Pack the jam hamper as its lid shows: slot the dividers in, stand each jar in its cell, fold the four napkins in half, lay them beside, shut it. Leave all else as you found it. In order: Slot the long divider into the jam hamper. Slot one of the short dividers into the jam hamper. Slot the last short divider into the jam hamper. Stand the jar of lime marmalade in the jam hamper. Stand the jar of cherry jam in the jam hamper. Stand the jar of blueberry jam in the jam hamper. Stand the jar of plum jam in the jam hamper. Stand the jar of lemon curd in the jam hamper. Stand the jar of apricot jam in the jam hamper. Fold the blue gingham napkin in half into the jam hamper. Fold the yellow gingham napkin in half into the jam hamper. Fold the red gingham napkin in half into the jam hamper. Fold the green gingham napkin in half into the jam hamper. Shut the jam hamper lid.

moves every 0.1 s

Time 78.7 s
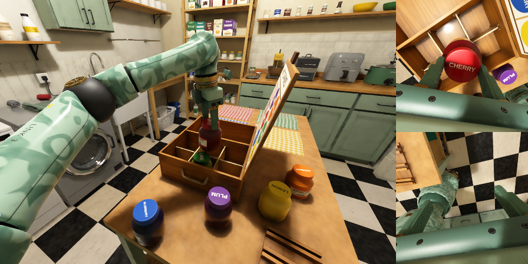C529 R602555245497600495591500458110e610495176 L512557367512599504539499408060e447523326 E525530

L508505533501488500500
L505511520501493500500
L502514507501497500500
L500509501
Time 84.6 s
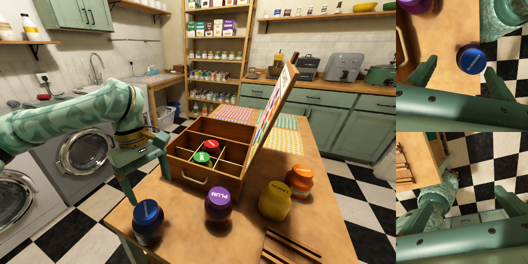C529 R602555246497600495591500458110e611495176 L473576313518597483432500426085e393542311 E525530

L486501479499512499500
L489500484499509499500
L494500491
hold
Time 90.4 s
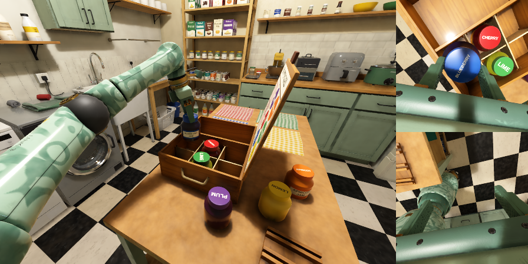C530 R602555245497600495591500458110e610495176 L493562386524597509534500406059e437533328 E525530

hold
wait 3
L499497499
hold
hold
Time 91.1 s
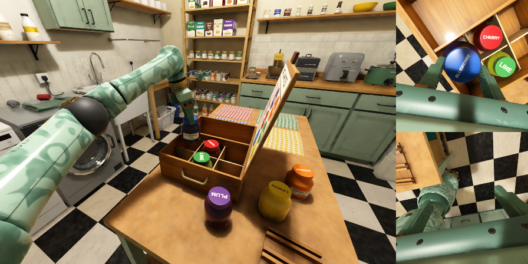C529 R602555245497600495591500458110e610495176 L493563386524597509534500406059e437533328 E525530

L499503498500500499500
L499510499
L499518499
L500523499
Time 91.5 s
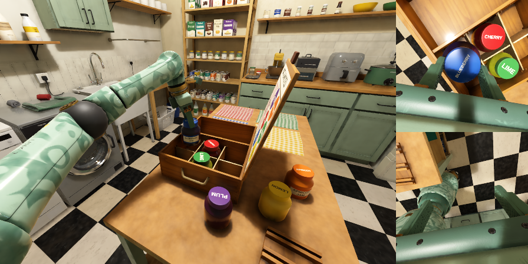C529 R602555245497600495591500458110e610495176 L493568386525597509534500406059e435536328 E525530

L500525499
L500525499
L500525498
L500524498
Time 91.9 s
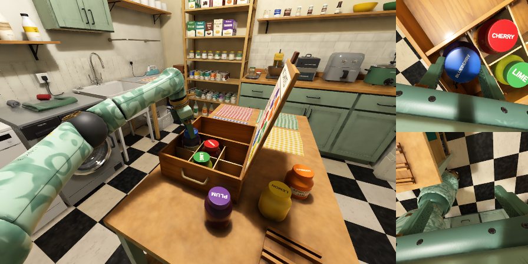C529 R602555245497600495591500458110e610495176 L494580386525597509534500406059e433543328 E525530

L499519499
L499512499
L499505499
hold
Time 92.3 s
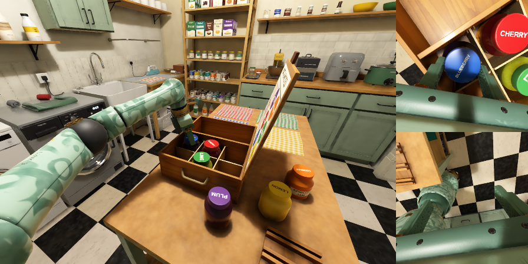C530 R602555245497600495591500458110e610495176 L493587386525597508534500406059e432547328 E525530

hold
hold
L500499499500500500510
hold
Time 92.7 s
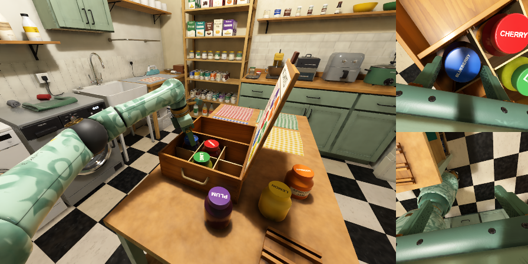C529 R602555246497600495591500458110e610495176 L493587386525597509534500406069e432547328 E525530

hold
hold
hold
hold
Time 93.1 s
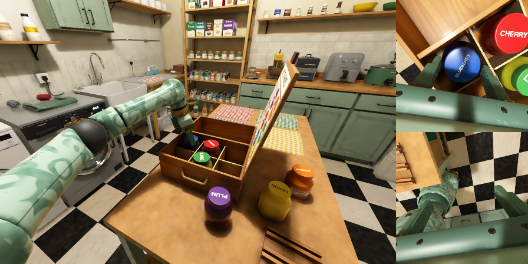C529 R602555246497600495591500458110e610495176 L493587386525597508534500406069e432547328 E525530

L500489499
L500479498
L502471491501502499500e496484500
L506472482501504499503e492484499
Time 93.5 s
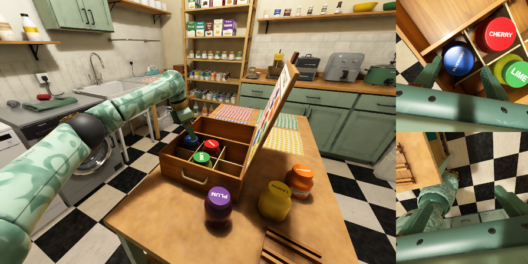C529 R602555246497600495591500458110e610495176 L494578384525596509532500405069e432543328 E525530

L509481471500505499500
L512494462500507499500
L513500458500508499500
L514501457499508498504
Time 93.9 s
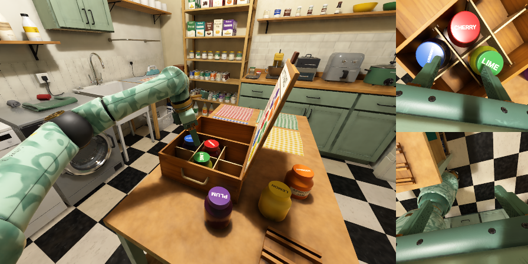C529 R602555246497600495591500458110e611495176 L499575368528596507523501403076e425541327 E525530

L514501457499508498500
L513501457499508499500
L514501457500508499500
L514501457500508498504
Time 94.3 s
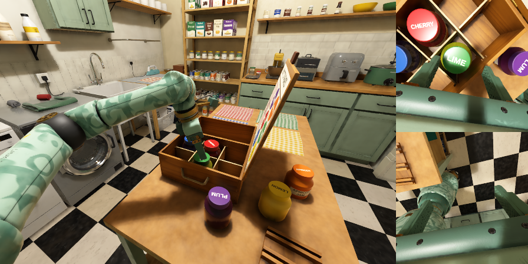C529 R602555246497600495591500458110e610495176 L505576351530595504512501401080e422542326 E525530

L514501457499508498500
L514501457499508499500
L514501457500508499500
L514501457500508498504
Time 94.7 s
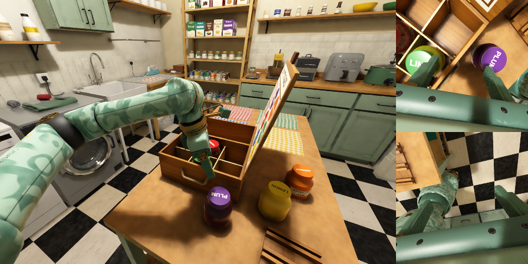C529 R602555246497600495591500458110e610495176 L511576333532595501501501400084e422542326 E525530

L512500460499508498500
L511500465499507499500
L510500472500505499500
L507500478500504499500
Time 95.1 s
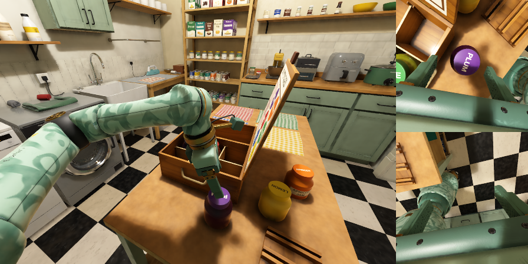C529 R602555246497600495591500458110e610495176 L515576319534594498492501400084e425542327 E525530

L503500488
L501500496
L500500499
hold
L500501499500500500496
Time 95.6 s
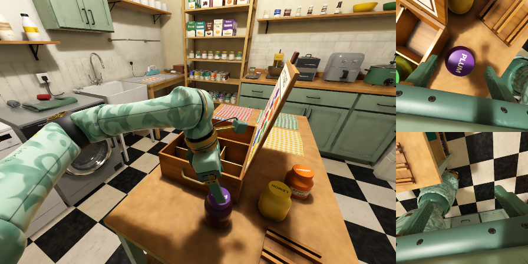C529 R602555246497600495591500458110e610495176 L515576317534594497491500400084e426542327 E525530

L499507499
L498515499500500500494
L498519499
L498519499499500500496
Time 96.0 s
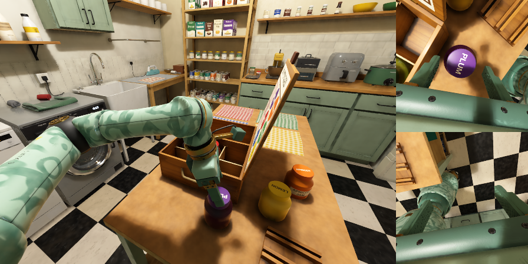C529 R602555246497600495591500458110e610495176 L515582317534594497491500400077e425545327 E525530

L499519499
L499518500
L500511500
hold
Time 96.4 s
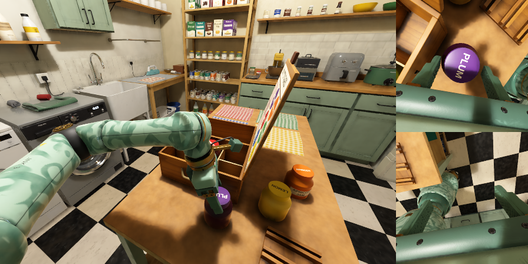C529 R602555246497600495591500458110e610495176 L515589317534594496491499400073e425550326 E525530

L500500499
hold
L499500500500500500460
L499499500500500500460
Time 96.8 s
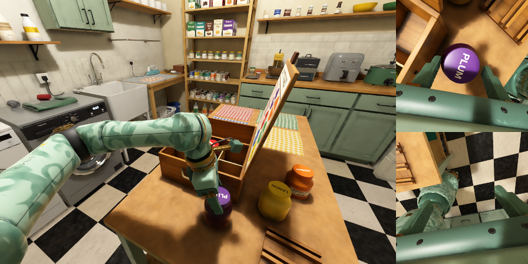C529 R602555246497600495591500458110e610495176 L515589317534594496491499400068e425550326 E525530

L500499500500500500460
L500499499501500500490
L500499499501500500490
L500499499500500500490
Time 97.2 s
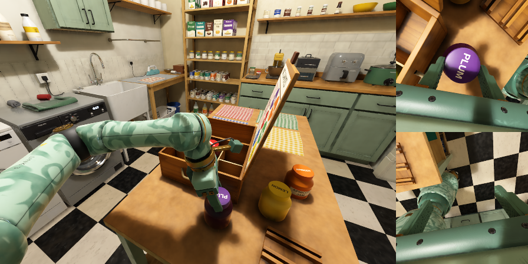C529 R602555246497600495591500458110e610495176 L515589317534594497491500400059e425550326 E525530

hold
hold
hold
hold
L500489500
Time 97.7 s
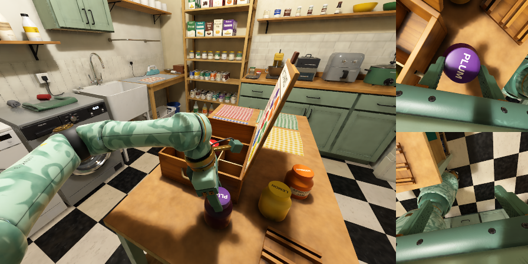C529 R602555246497600495591500458110e610495176 L515589317534594496491499400059e425550326 E525530

L500478500
L500466500
L499457499
L500453499
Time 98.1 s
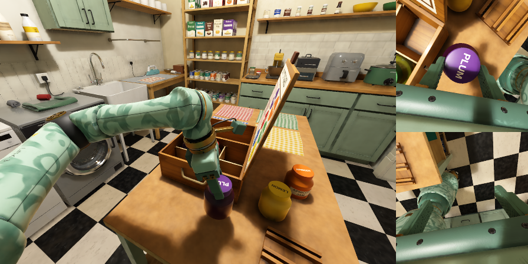C529 R602555246497600495591500458110e610495176 L515574317533594496491499400059e426542327 E525530

L500454500
L501456502
L502459508
L505472521
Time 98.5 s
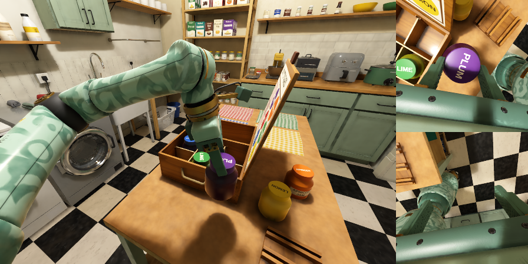C529 R602555246497600495591500458110e610495176 L515559318533594496490499400059e428530326 E525530

L508487534
L509497541
L509498542
L513498540
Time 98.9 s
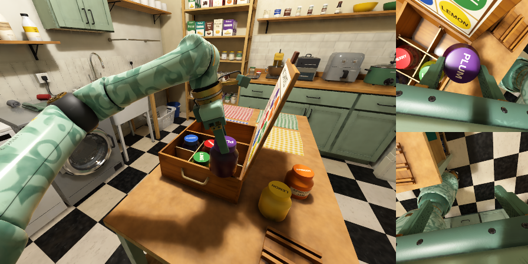C530 R602555245497600495591500458110e610495176 L519557336534594496490499400059e433531327 E525530

L517498538
L520498537
L521497537
L521497536
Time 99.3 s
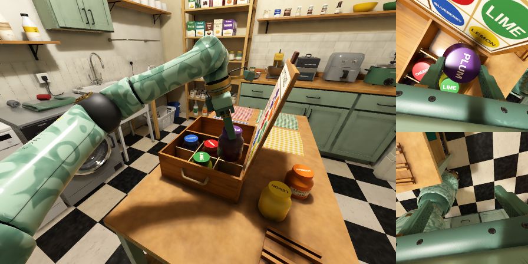C529 R602555246497600495591500458110e610495176 L528557352534594496490499400059e445531328 E525530

L521498535
L519502531
L516506526
L509511515
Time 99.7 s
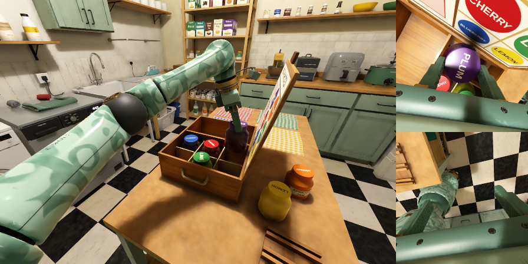C530 R602555245497600495591500458110e610495176 L536559365534594496490499400059e460531326 E525530

L503513505
L499509500501500500500
hold
hold
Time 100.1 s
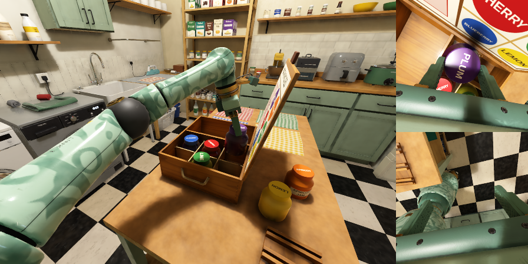C530 R602555245497600495591500458110e610495176 L536563365534594497490500400059e461533326 E525530

hold
L500503499
L500508499
L500515499
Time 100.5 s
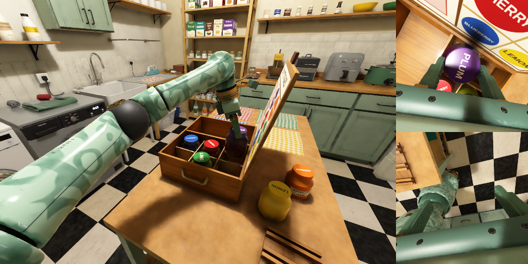C529 R602555246497600495591500458110e610495176 L536566365534594497490500400059e461535326 E525530

L500518499500499499500
L500520499
L499520499
L499520499
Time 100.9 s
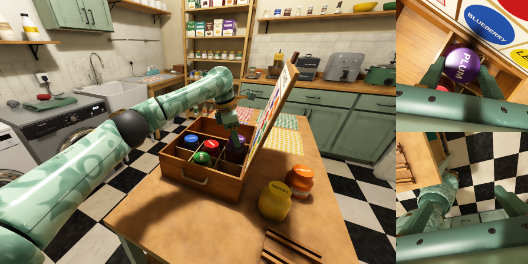C529 R602555246497600495591500458110e610495176 L536576365535594497491500400059e459540327 E525530

L499519499
L499520499
L499519499
L500515499
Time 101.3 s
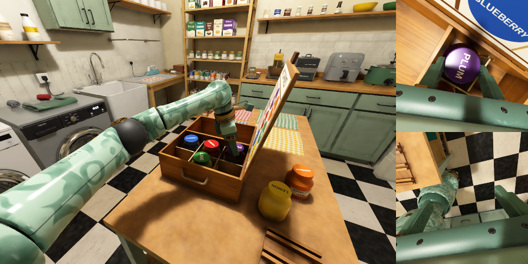C529 R602555246497600495591500458110e610495176 L536585365535594497491500400059e458546328 E525530

L500509499
L500503499
hold
hold
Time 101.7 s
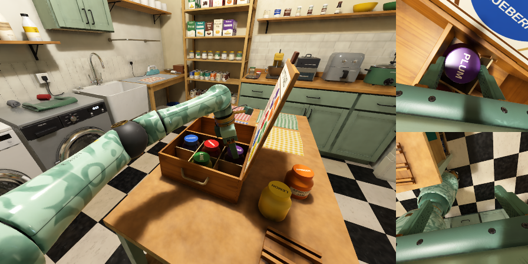C529 R602555246497600495591500458110e610495176 L536587365535594497491500400059e457548328 E525530

L499499499500500500510
L499499499500500500508
hold
hold
hold
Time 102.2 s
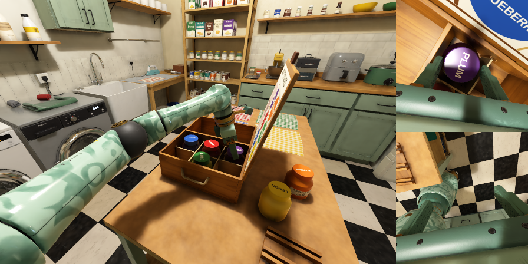C529 R602555246497600495591500458110e610495176 L536587365535594497491500400067e457548328 E525530

hold
hold
L500489500
L499479499
L496471493500497500500
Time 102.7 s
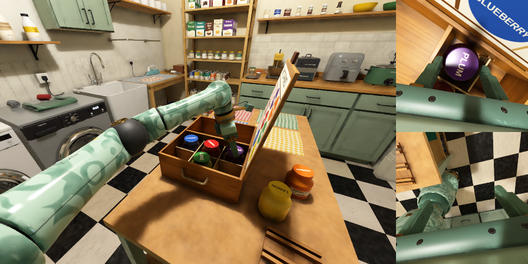C529 R602555246497600495591500458110e610495176 L536583365535594497492500400067e458546328 E525530

L492471485500492500500
L486480478501488500500
L482491473500485499500
L480498470500483499500
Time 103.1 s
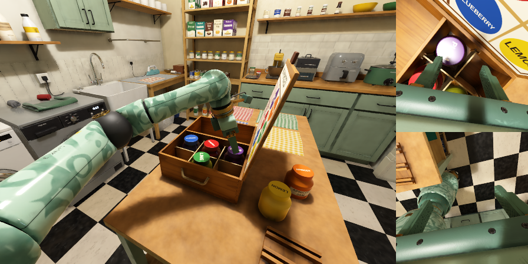C529 R602555246497600495591500458110e610495176 L531575357535594504508501400067e447542329 E525530

L480499469500483499500
L480499469499484499500
L480499469499484500500
L480499469499483500500
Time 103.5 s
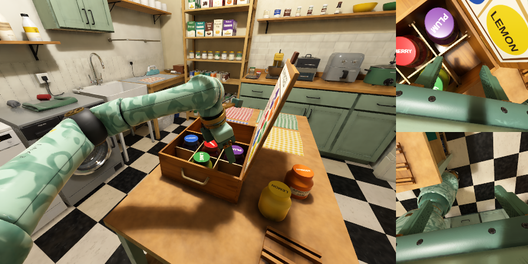C529 R602555246497600495591500458110e611495176 L523574345534593512532501405067e434540328 E525530

L480500469500483500500
L480499469500483499500
L480499469499483499500
L481499470499483500500
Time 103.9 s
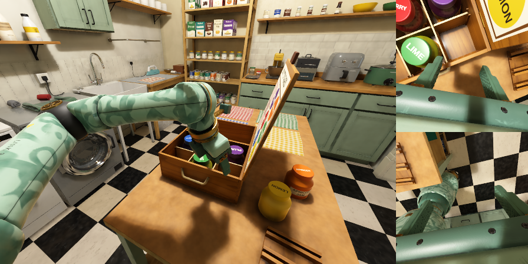C529 R602555246497600495591500458110e611495176 L515574332531593521554501416067e426535326 E525530

L485499471500483500500
L495499475500483499500
L507500479500483499500
L517500483501484500500
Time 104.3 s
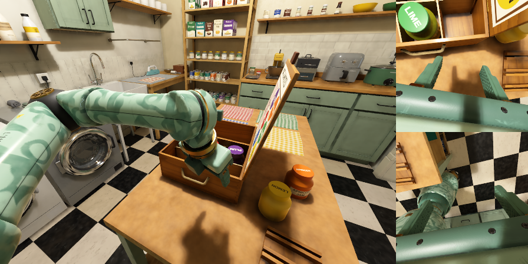C529 R602555246497600495591500458110e611495176 L512574322526592528573500432067e428528326 E525530

L522500486502484500500
L523500486502483499500
L523499486502483498500
L523499486502484498500
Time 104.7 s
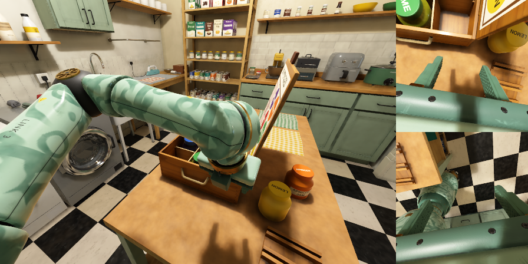C529 R602555246497600495591500458110e610495176 L522574316519591537588501452067e445518325 E525530

L523499486502484499500
L523500486501484499500
L522500486501484499500
L522499486502484498500
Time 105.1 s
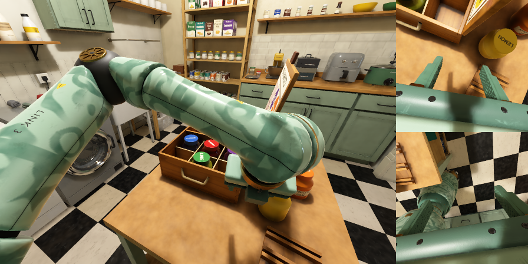C529 R602555246497600495591500458110e610495176 L531574310510590542597501475067e462510319 E525530

L523499487502483498500e538488480
L523500491501483499500e534493482
L524500497501484499500
L525500504501484499500
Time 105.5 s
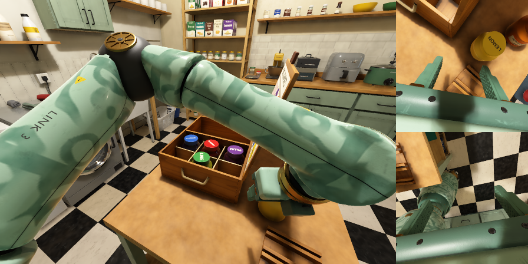C529 R602555246497600495591500458110e610495176 L540575306501589545600501496067e477506311 E525530

L525501508500484500500
L525502512500484500500
L523502516500484499512
L519501523500486499500
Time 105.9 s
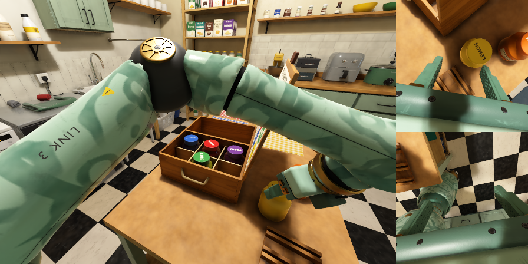C529 R602555246497600495591500458110e610495176 L552576311489589544597501524079e489508304 E525530

L514501528500488499506
L509502527500491499500
L505502521501494500500
L503501512501497500500
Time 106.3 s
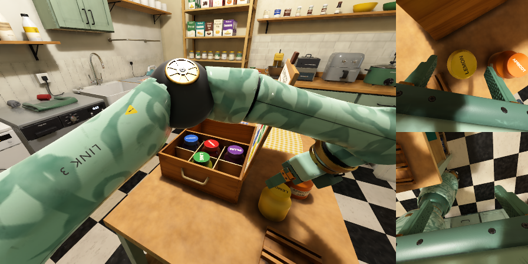C529 R602555246497600495591500458110e610495176 L557576322482589542593501538085e495514302 E525530

hold
hold
hold
hold
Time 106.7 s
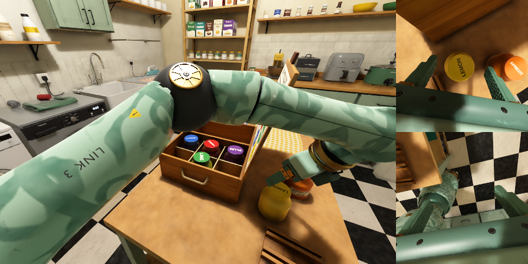C529 R602555246497600495591500458110e610495176 L557577323482589542592500538085e495514302 E525530

hold
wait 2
L501508500500500500497
L502516500500500500493
L502521500
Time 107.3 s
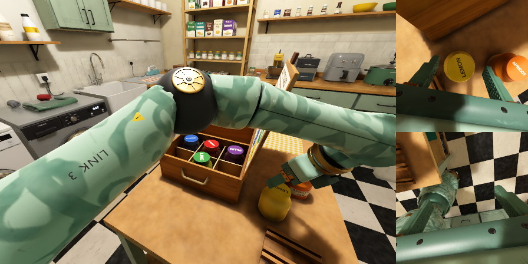C529 R602555246497600495591500458110e610495176 L558580323482589542592500538078e496516302 E525530

L501520499500500499496
L500520499
L499518499500500500500
L500512499
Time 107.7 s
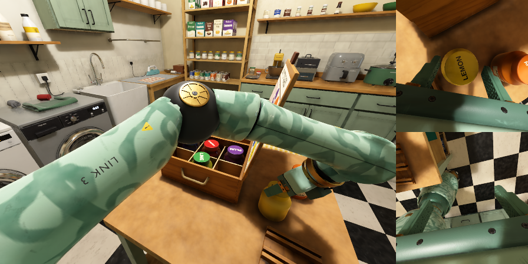C529 R602555246497600495591500458110e610495176 L558588323483589542592500539074e497521303 E525530

hold
hold
L499499500
hold
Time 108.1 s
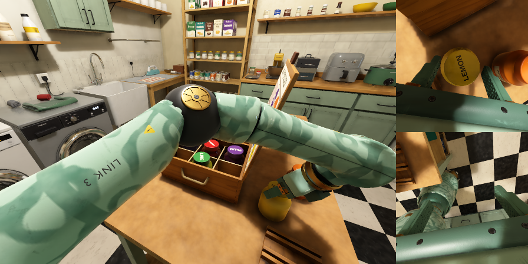C529 R602555246497600495591500458110e610495176 L558590323482589542592500538074e497521303 E525530

hold
L500499499500500500460
L499499499500500500460
L499499500500500500460
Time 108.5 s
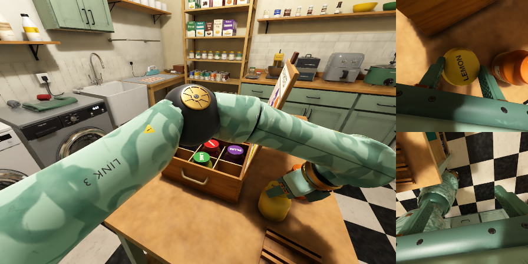C529 R602555246497600495591500458110e610495176 L558590323483589542592500538059e497521303 E525530

L499500500500500500490
L499500500500500500490
L499500500500500500490
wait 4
L499489499
L498479497
L495471486500503499500
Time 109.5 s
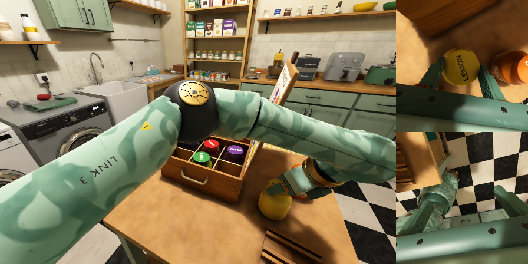C530 R602555246497600495591500458110e610495176 L558587322482589542592500538059e496519303 E525530

L491471472501507500500
L489474463501509500500e488475497
L487478462500510500500
L481480471500513500500
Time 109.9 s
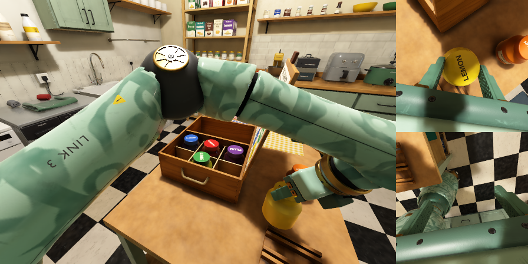C529 R602555245497600495591500458110e610495176 L553576309488589544596500527059e491509302 E525530

L475480483500515500500
L471480495500516500500
L469480504500517501500
L468481507500517501500
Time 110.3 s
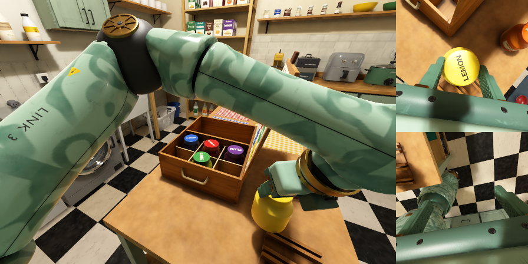C529 R602555245497600495591500458110e610495176 L544569305497589545600499507059e477502308 E525530

L467482508500517500500
L465484512500516500500e451506522
L462487516500516501500
L461490519500515501500
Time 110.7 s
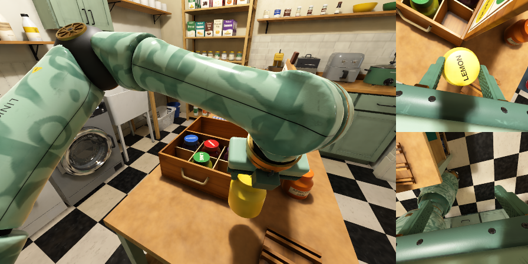C529 R602555246497600495591500458110e610495176 L527563311510589544598500479059e456504317 E525530

L460491519500515500500
L460490519501515500500
L460490519501515500500
L461490519500515500500
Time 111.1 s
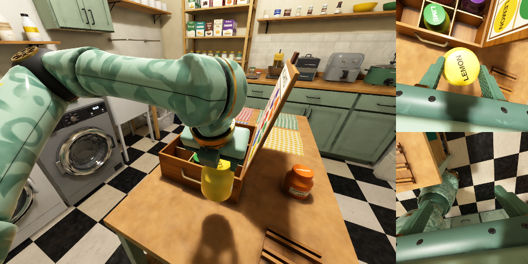C529 R602555246497600495591500458110e611495176 L511559319519589541591500458059e432512321 E525530

L462491520500515500500e447530497
L466492526500516501500e453531495
L472495532501516501500
L478496537501516500500
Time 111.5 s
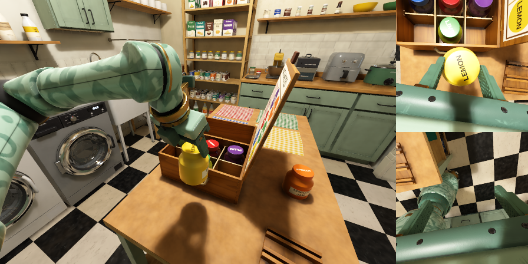C529 R602555246497600495591500458110e611495176 L497557330528589535579500438059e412524319 E525530

L481499540500516500500
L483499541500515500500
L483499541501515500500
L483498540501516500500
